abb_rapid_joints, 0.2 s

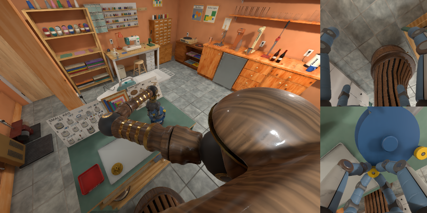R joints -34 73 103 96 -72 -79 102, 661 -383 1009, 0 0 -100, -97 -22 0, 21, tips 0 -21 178, 20 0 178, -1 20 178, -21 -1 178. L joints 2 -48 51 121 35 -87 150, 50 564 866, 0 0 -100, 97 23 0, 195, tips 0 110 179, 110 0 179, 0 -110 179, -110 0 179. Torso joints 545. Base. Head -36 46. Camera 100 -46 1791, 56 -41 -72, -59 -81 0
T_ROB_R: MoveAbsJ [-34.2,73.3,103.5,95.8,-71.6,-78.9,101.7], vmax, fine, tool0;
T_ROB_R: g_MoveTo 20.9;
T_ROB_R: Set_thumb [0.0,-20.5,178.3];
T_ROB_R: Set_index [20.1,0.4,177.6];
T_ROB_R: Set_middle [-0.8,20.0,177.8];
T_ROB_R: Set_ring [-20.7,-0.6,177.8];
T_ROB_L: MoveAbsJ [1.7,-48.3,50.8,121.5,35.5,-86.5,150.0], vmax, fine, tool0;
T_ROB_L: g_MoveTo 195.4;
T_ROB_L: Set_thumb [0.0,109.7,178.8];
T_ROB_L: Set_index [109.8,0.0,178.8];
T_ROB_L: Set_middle [0.0,-109.7,178.9];
T_ROB_L: Set_ring [-109.8,0.0,178.8];
Set_torso [545.5];
Set_base [0.0,0.0,0.0];
Set_head [-36.1,45.8];

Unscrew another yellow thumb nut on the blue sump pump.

T_ROB_R: MoveAbsJ [-35.0,70.5,100.8,95.9,-69.2,-81.8,79.2], vmax, fine, tool0;
T_ROB_R: g_MoveTo 6.0;
T_ROB_R: Set_thumb [0.0,-11.6,174.0];
T_ROB_R: Set_index [10.4,-0.4,172.6];
T_ROB_R: Set_middle [0.1,7.3,170.9];
T_ROB_R: Set_ring [-8.9,0.2,171.8];
